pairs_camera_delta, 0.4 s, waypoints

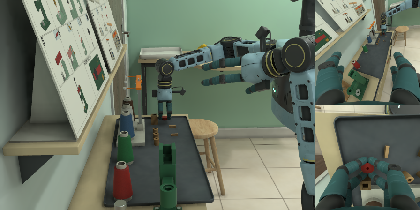R 31 51 1635, 1 95 32, 3 32 -95, 0, tips 19 -7 130, 19 9 130, -19 8 130, -19 -8 130. L 172 -62 895, -49 16 85, 87 13 48, 112, tips 19 66 131, 19 -66 131, -19 -66 131, -19 66 131. Base. Camera 621, -2 -94 -33

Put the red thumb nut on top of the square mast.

R: position x=-6 y=-91 z=-68 rotation rx=-0.2 ry=-27.3 rz=-9.5 thumb thumb_x=-1 thumb_y=+5 thumb_z=-2 index index_x=+0 index_y=-10 index_z=-5 middle middle_x=+0 middle_y=-9 middle_z=-4 ring ring_x=+0 ring_y=+10 ring_z=-5 | L: position x=+0 y=+0 z=+0 rotation rx=+0.0 ry=+0.0 rz=+0.1 thumb thumb_x=+0 thumb_y=+0 thumb_z=+0 ring ring_x=+0 ring_y=+0 ring_z=+0 | base forward=+0 left=+0 turn_left=+0.0
